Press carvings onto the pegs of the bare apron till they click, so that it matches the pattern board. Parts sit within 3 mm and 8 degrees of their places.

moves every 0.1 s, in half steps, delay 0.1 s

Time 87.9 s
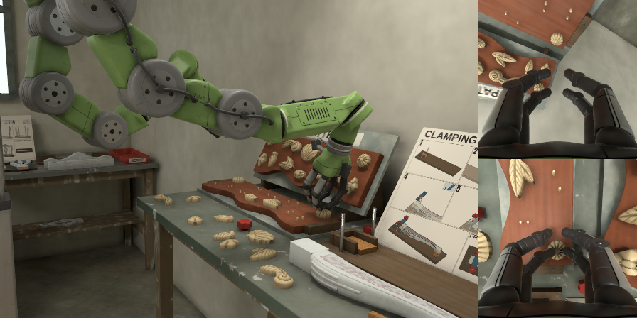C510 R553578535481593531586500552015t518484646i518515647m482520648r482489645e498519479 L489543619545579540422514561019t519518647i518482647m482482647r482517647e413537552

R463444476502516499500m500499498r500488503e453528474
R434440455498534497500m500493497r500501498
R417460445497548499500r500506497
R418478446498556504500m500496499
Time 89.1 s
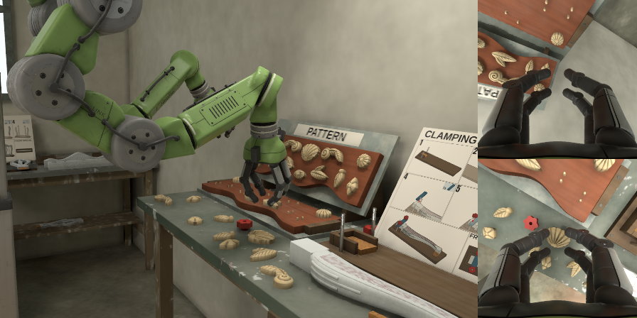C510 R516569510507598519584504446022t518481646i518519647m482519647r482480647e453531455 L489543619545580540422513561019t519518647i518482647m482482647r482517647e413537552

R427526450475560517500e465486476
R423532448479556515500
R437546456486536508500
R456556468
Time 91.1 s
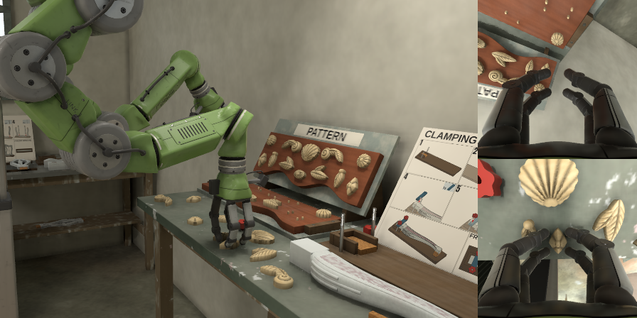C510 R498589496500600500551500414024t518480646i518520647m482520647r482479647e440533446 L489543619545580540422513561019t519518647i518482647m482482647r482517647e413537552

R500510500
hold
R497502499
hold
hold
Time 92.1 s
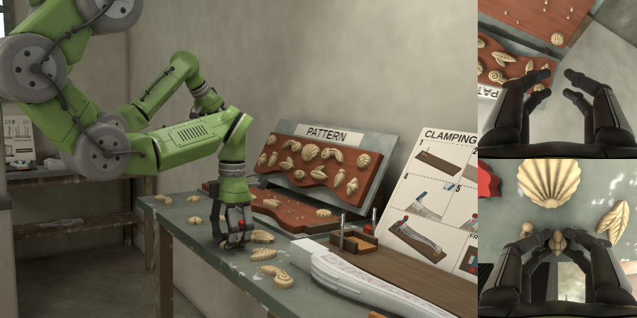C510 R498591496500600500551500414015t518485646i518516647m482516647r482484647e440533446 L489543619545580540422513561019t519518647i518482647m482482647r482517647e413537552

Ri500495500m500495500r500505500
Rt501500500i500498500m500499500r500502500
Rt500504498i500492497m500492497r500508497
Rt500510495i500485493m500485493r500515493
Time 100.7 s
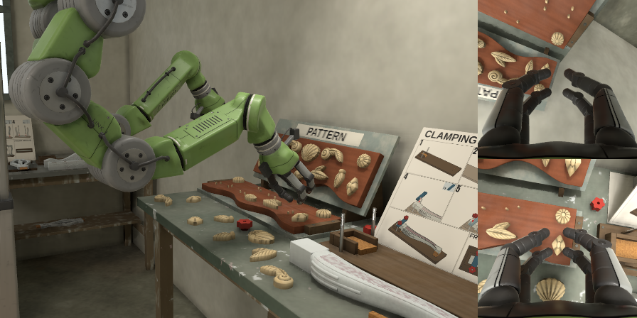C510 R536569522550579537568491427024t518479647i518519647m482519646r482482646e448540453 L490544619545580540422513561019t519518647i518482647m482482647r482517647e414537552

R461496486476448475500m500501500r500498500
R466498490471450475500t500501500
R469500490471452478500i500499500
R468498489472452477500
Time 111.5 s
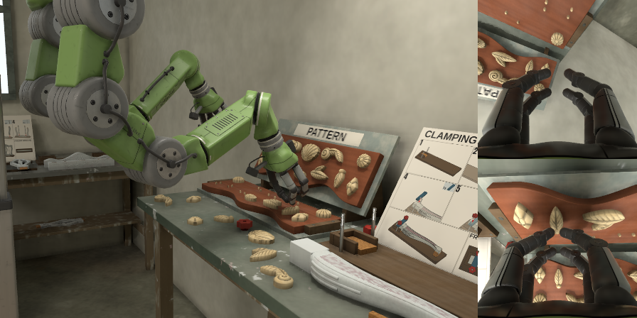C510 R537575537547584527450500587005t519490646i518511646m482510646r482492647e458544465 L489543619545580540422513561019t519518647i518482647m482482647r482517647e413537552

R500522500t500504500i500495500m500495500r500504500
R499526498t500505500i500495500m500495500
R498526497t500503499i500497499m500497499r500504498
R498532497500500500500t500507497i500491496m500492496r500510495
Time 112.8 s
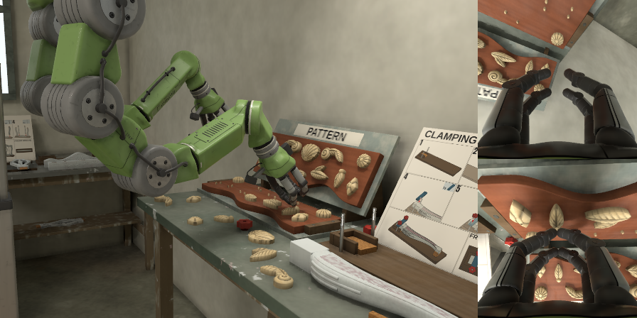C510 R538574538550581529450500587001t518491646i518508645m482509646r482493646e457544464 L490544619545580540422513561019t519518647i518482647m482482647r482517647e414537552

R496470498i500505501
R497486499
R500496500
Ri500501500r500499500
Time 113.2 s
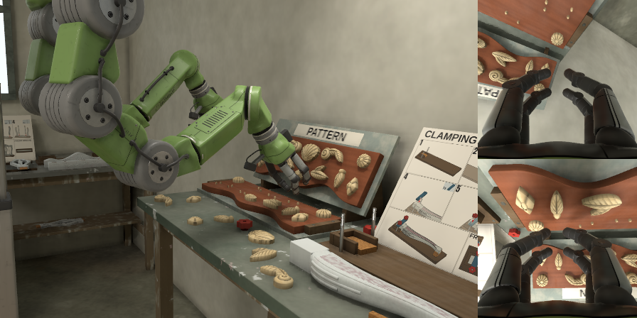C510 R537567537551581529450500587018t518482647i518517647m482517646r482483646e458543465 L489543619545580540422513561019t519518647i518482647m482482647r482517647e413537552

hold
hold
B500506500
B500515500
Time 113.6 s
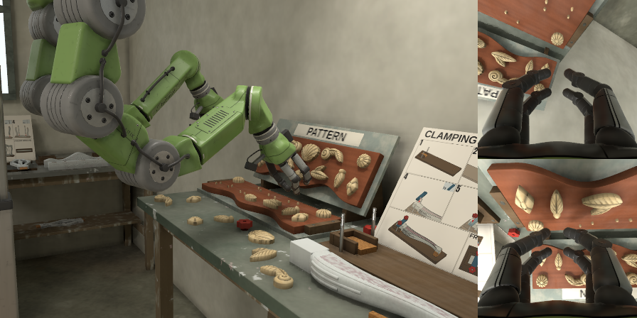C510 R538567538550581529450500587019t518482647i518517647m482517646r482482646e457543466 L489543619545580540422513561019t519518647i518482647m482482647r482517647e413537552

B499526500
B499535500
B499544500
B499551501
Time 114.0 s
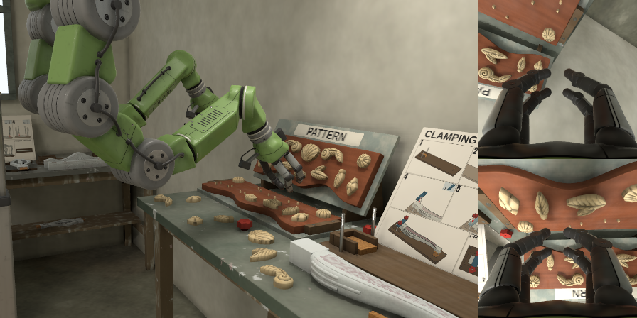C510 R533567545550581529450500587019t518482647i518518647m482517646r482482646e452543474 L484543627545580541422513561019t519517647i518482647m482482647r482517647e408537560

B499555501
B499557500
B498558500
B498556500
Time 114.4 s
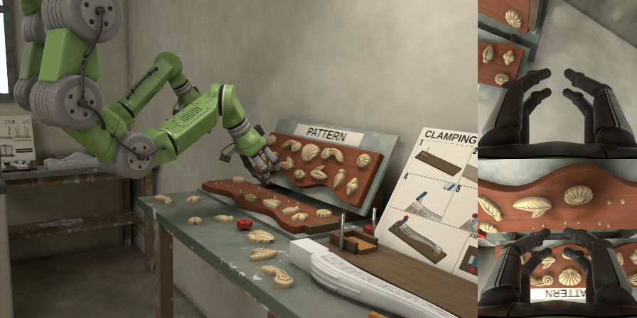C510 R520567567550581529450500587019t518482647i518518647m482517646r482482646e440543494 L471543648545580540422513561019t519517647i518482647m482482647r482517647e396537581

B499552501
B499547501
B499540500
B499530500
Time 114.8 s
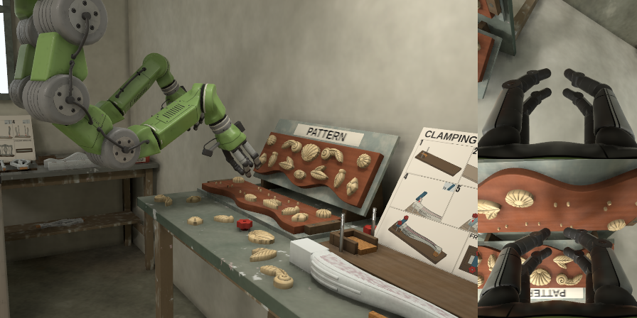C510 R506567589550581529450500586019t518482647i518518647m482517646r482482646e426543517 L457544670545580540422514561019t519518647i518482647m482482647r482517647e381537604

B499520500
B500510500
hold
hold
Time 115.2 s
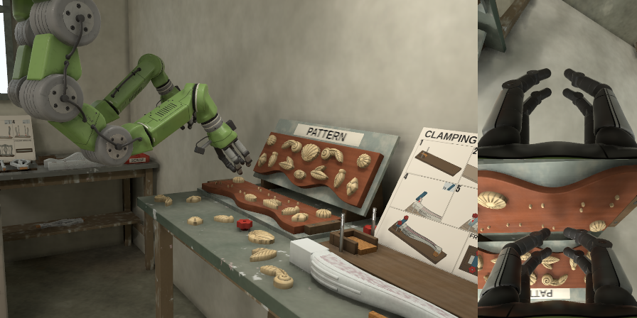C510 R502567595550581529450500586019t518482647i518518647m482517646r482482646e423543522 L453543677545580540422514561019t519517647i518482647m482482647r482517647e378537608

hold
hold
hold
hold
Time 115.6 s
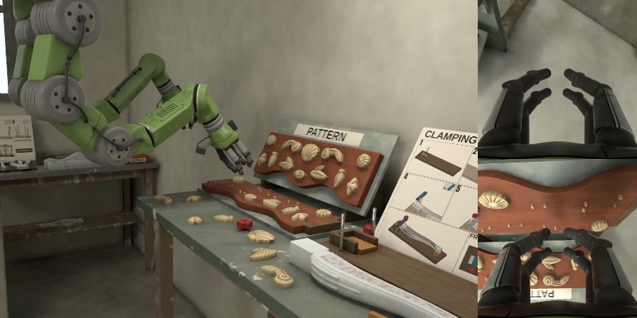C510 R503567594550581529450500586019t518482647i518518647m482517646r482482646e423543522 L454543676545580540422513561019t519517647i518482647m482482647r482517647e378537608

hold
hold
R475502494495500507500t500499500i500501500m500501500r500499500
R448506491490498518500t500497500i500503500m500503500r500497500
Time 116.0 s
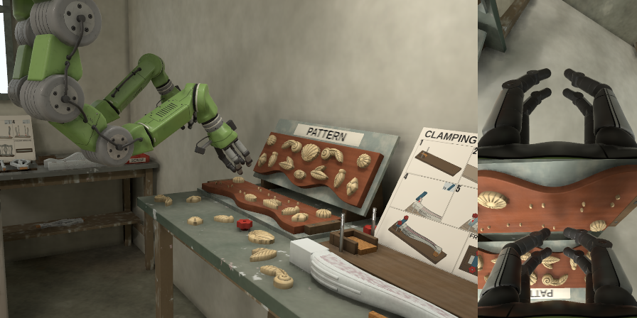C510 R502567595550581529450500586019t518482647i518518647m482517646r482482646e423543522 L454543676545580540422513561019t519517647i518482647m482482647r482517647e378537608

R427512490481498532500
R410520488473498546500r500498500
R405528488468496551500
R410538488468496551500
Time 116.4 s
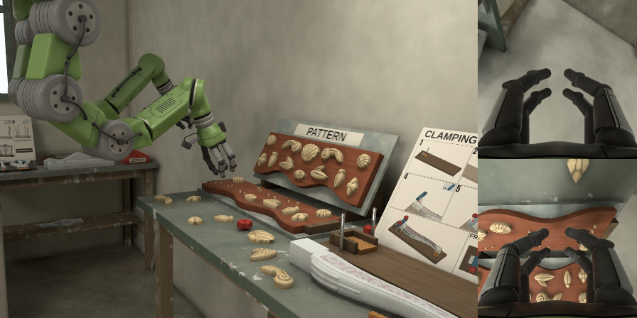C510 R487571592530593518449500586025t518480647i518520647m482520646r482480646e423539524 L454543676545580540422513561019t519517647i518482647m482482647r482517647e378537608

R426546488475498540500
R443552489486498527500
R464546493494498513500
R481532495499500505500
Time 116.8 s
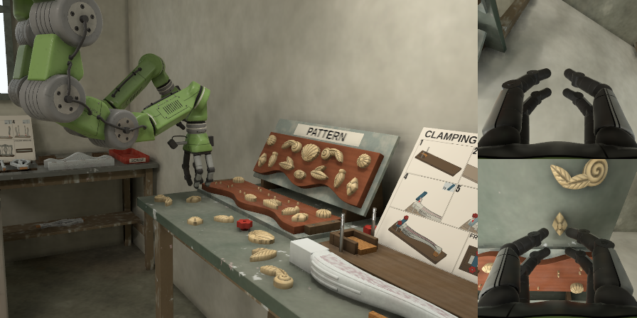C510 R469582590501600500446500584025t518479647i518520647m482520646r482480647e424534528 L454544676545580540422513561019t519517647i518482647m482482647r482517647e378537608

R493516495
hold
R499500498
hold
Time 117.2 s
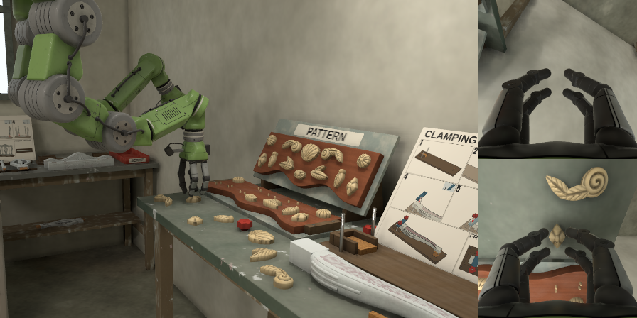C510 R467585590500600500447500585025t518479647i518520647m482520646r482480647e423535527 L454543676545580540422513561019t519517647i518482647m482482647r482517647e378537608

R499500498
R499504498
R499508498
R499508498
R499508498
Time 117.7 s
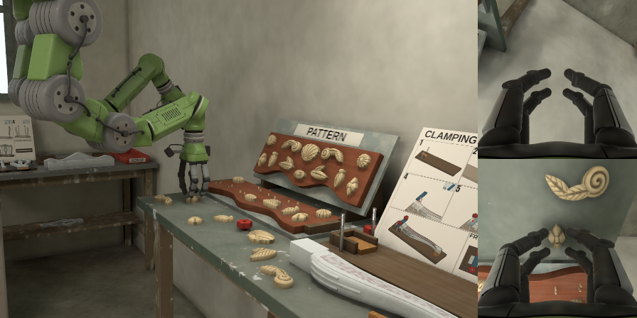C510 R467587590500600500447500584025t518479647i518520647m482520646r482480647e423535527 L454543676545580540422513561019t519517647i518482647m482482647r482517647e378537608

R499510498
R499510498
R499508498
R499508498
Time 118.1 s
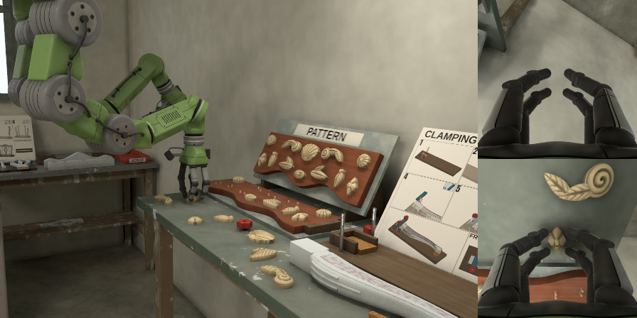C510 R467589590500600500447500585025t518479647i518520647m482520646r482480647e423536527 L454543676545580540422513561019t519517647i518482647m482482647r482517647e378537608

R499510498
R499508498
R499504498
hold
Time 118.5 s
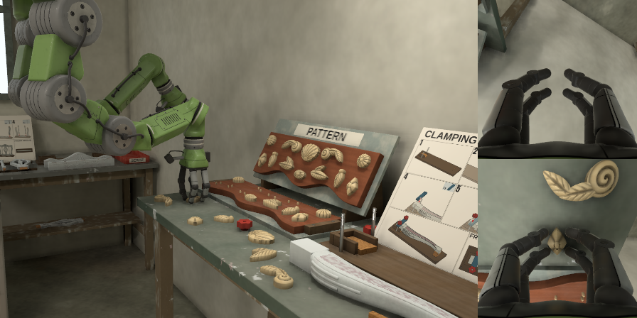C510 R467591590500600500447500584025t518479647i518520647m482520646r482480647e423537527 L454543676545580540422513561019t519517647i518482647m482482647r482517647e378537608

hold
Rt500506500i500495500m500496500r500505500
hold
Ri500495500m500496500
Rt500506500i500495500m500496500r500505500
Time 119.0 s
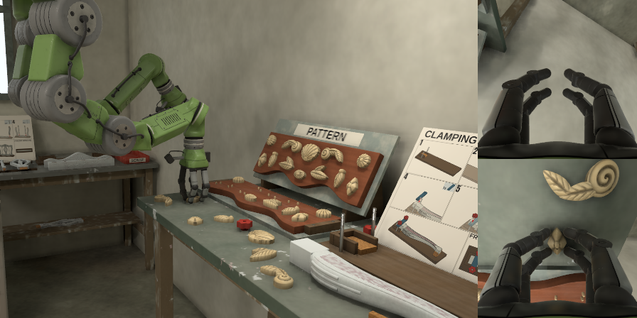C510 R467591590500600500446500584017t518484647i518517647m482517646r482483647e423537527 L454543676545580540422513561019t519517647i518482647m482482647r482517647e378537608

Rt500506500i500495500m500496500r500505500
Rt500506500i500495500m500496500r500505500
Rt500502499i500498499m500499499r500501499
Rt500506497i500491496m500492497r500508497
Rt500511494i500483492m500484493r500515493
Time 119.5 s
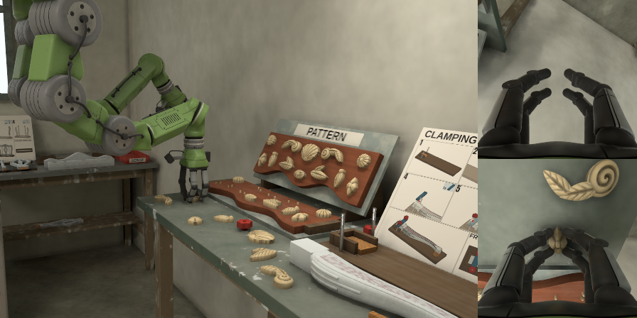C510 R468591590500600500446500584010t518488648i518514647m482515647r482487647e423537527 L454543676545580540422513561019t519517647i518482647m482482647r482517647e378537608

Rt500515493i500479490m500480491r500520491
R499488498t500514494i500481491
R500464500t500513494m500482492
R509436511
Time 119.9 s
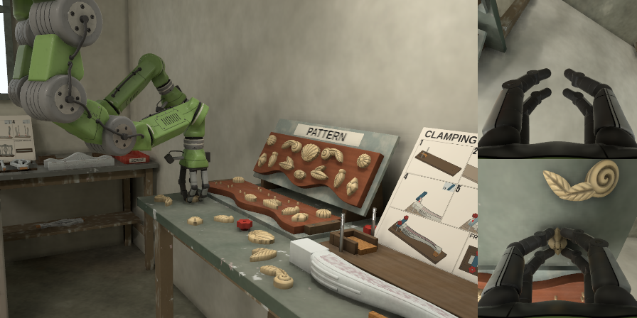C510 R467589590500600500447500585007t519489646i518512646m482513646r482488646e423536527 L454543676545580540422513561019t519517647i518482647m482482647r482517647e378537608

R518418527500502500500i500481491
R534426550
R554458577500504500500
R561486589500504500500
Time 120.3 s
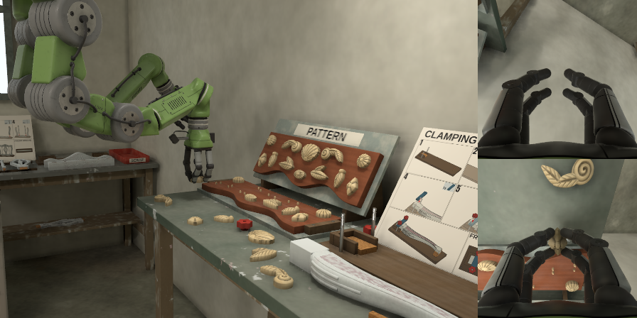C510 R472575596500600500447500585007t519489646i518512646m482513646r482488646e428529534 L454543676545580541422513561019t519517647i518482647m482482647r482517647e378537608

R558500584
R543508561502502499500
R525514534
R510514513
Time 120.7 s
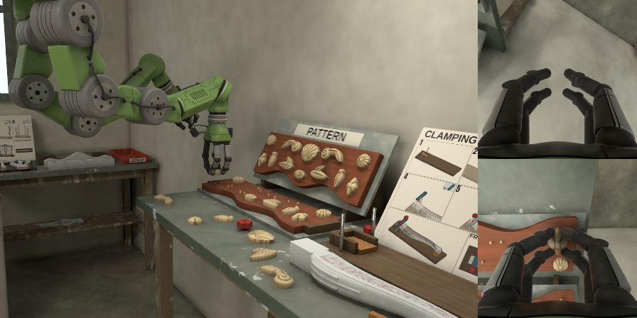C510 R484575614499600499449500586007t519489646i518512646m482513646r482488646e440520551 L454544677545580540422513561019t519517647i518482647m482482647r482517647e378537608

hold
R502502499
hold
hold
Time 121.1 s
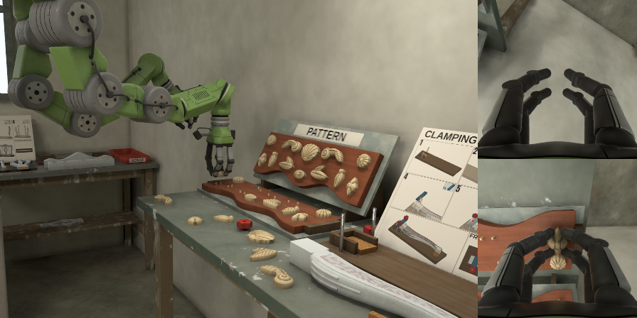C510 R485577616499600500449500586007t519489646i518512646m482513646r482488646e441520553 L454543676545580540422513561019t519517647i518482647m482482647r482517647e378537608

hold
R498498497
R495500496
R494506494e497512499
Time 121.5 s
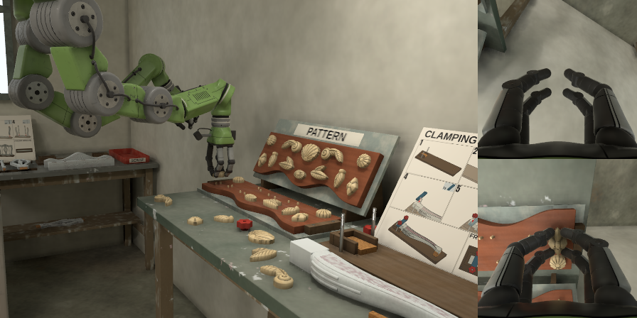C510 R486577616500600500450500586007t519489646i518512646m482513646r482488646e441520553 L454544676545580540422513561019t519517647i518482647m482482647r482517647e378537608

R497512495499500498500
R498514497
R498514497
R498518497
